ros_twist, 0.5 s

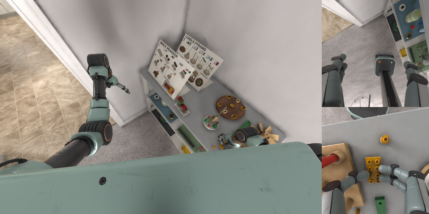R 236 -445 21, 0 0 -100, 91 41 0, 18, tips 0 -21 130, 12 15 130, -12 14 131. L 577 226 232, 0 0 -100, 0 -100 0, 126, tips 0 75 145, 12 -74 147, -12 -74 147. Base. Camera 117 -8 817, 49 -5 -87, -10 -99 0

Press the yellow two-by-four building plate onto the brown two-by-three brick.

right_twist: {linear: {x: 0.102, y: 0.135, z: 0.092}, angular: {x: 0.00, y: -0.01, z: -1.01}}
right_gripper: {position: 0.003}
right_thumb: {thumb_x: 0.000, thumb_y: 0.000, thumb_z: 0.000}
right_index: {index_x: 0.000, index_y: 0.000, index_z: 0.000}
right_middle: {middle_x: 0.000, middle_y: 0.000, middle_z: 0.000}
left_twist: {linear: {x: 0.000, y: 0.000, z: 0.000}, angular: {x: 0.00, y: 0.00, z: 0.00}}
left_gripper: {position: 0.126}
left_thumb: {thumb_x: 0.000, thumb_y: 0.000, thumb_z: 0.000}
left_index: {index_x: 0.000, index_y: 0.000, index_z: 0.000}
left_middle: {middle_x: 0.000, middle_y: 0.000, middle_z: 0.000}
cmd_vel: {linear: {x: 0.000, y: 0.000}, angular: {z: 0.000}}
